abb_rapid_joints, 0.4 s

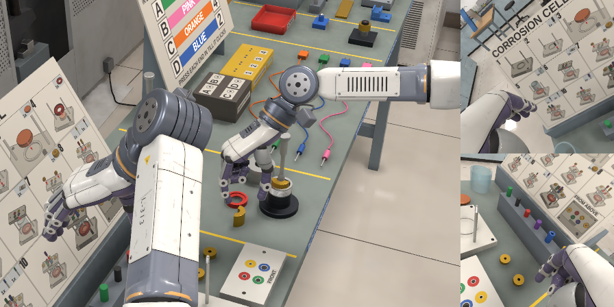R joints -20 90 12 94 119 -53 -29, 476 -465 120, -10 22 -97, 91 42 0, 29, tips 15 16 124, 15 77 126, 6 44 74, -10 40 66, -21 39 60. L joints 89 -5 -63 74 45 -103 64, 598 -113 301, 0 0 -100, -100 0 0, 96, tips 15 12 123, 21 -106 124, 4 -106 125, -13 -107 122, -28 -104 102. Torso joints 654. Base. Camera 269 607 977, 18 -80 -57, -97 -24 3
T_ROB_R: MoveAbsJ [-20.0,89.8,11.8,93.6,119.1,-53.3,-28.7], vmax, fine, tool0;
T_ROB_R: g_MoveTo 29.2;
T_ROB_R: Set_thumb [14.7,16.3,124.3];
T_ROB_R: Set_index [15.0,77.3,125.6];
T_ROB_R: Set_middle [5.9,43.8,73.8];
T_ROB_R: Set_ring [-10.1,40.3,65.9];
T_ROB_R: Set_little [-21.2,39.5,59.7];
T_ROB_L: MoveAbsJ [89.4,-4.8,-63.1,73.9,44.5,-102.7,64.1], vmax, fine, tool0;
T_ROB_L: g_MoveTo 96.0;
T_ROB_L: Set_thumb [15.0,12.0,123.1];
T_ROB_L: Set_index [21.1,-105.6,124.2];
T_ROB_L: Set_middle [4.0,-106.2,125.3];
T_ROB_L: Set_ring [-12.6,-106.9,121.5];
T_ROB_L: Set_little [-28.1,-104.4,102.2];
Set_torso [654.3];
Set_base [0.0,0.0,0.0];

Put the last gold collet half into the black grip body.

T_ROB_R: MoveAbsJ [-29.4,74.1,28.3,109.0,74.2,-51.3,31.6], vmax, fine, tool0;
T_ROB_R: g_MoveTo 29.1;
T_ROB_R: Set_thumb [14.6,16.4,124.3];
T_ROB_R: Set_index [14.9,77.1,125.7];
T_ROB_R: Set_middle [5.8,44.1,73.2];
T_ROB_R: Set_ring [-10.1,40.2,65.1];
T_ROB_R: Set_little [-20.9,39.5,59.8];
T_ROB_L: MoveAbsJ [89.3,-4.8,-63.2,73.9,44.4,-102.6,64.1], vmax, fine, tool0;
Set_torso [655.2];
Set_base [0.0,0.2,0.0];
